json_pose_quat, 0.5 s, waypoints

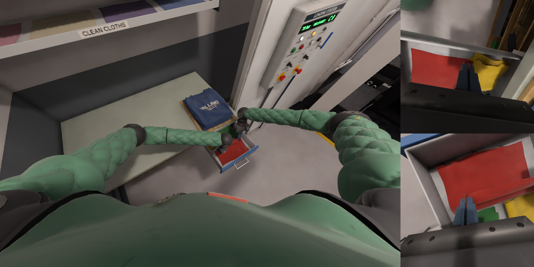R 648 -302 757, -42 2 -91, -36 91 18, 2. L 551 -115 764, 17 18 -97, 83 51 24, 2. Base. Head 0 58. Camera 134 -4 1664, 52 0 -85, 0 -100 0
{"right": {"position": [0.648, -0.302, 0.757], "rotation": [0.206, 0.202, -0.956, -0.052], "gripper": 0.002}, "left": {"position": [0.551, -0.115, 0.764], "rotation": [0.031, 0.481, 0.868, 0.120], "gripper": 0.002}, "base": [0.000, 0.000, 0.000], "head": [-0.002, 1.013]}

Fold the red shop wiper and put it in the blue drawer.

{"right": {"position": [0.637, -0.308, 0.751], "rotation": [0.128, 0.300, -0.945, -0.001], "gripper": 0.003}, "left": {"position": [0.542, -0.123, 0.756], "rotation": [0.041, 0.478, 0.868, 0.130], "gripper": 0.003}, "base": [0.000, 0.000, 0.001], "head": [-0.003, 1.010]}
